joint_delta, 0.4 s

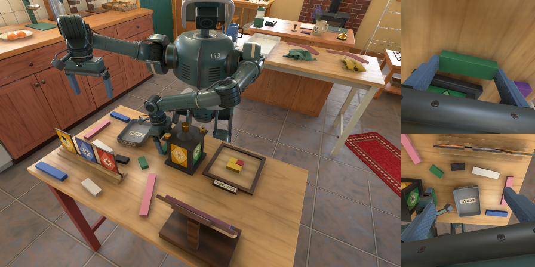R joints 123 57 -97 92 -71 110 -142, 440 -320 1121, 0 0 -100, 0 -100 0, 110. L joints 91 -14 -108 84 -88 83 -5, 338 -113 824, 4 19 -98, -98 21 0, 89. Torso joints 344. Base. Camera 1040 135 1510, -76 -10 -64, -16 99 3

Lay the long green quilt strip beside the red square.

R500500500501500500500500 L513503513508510511502489
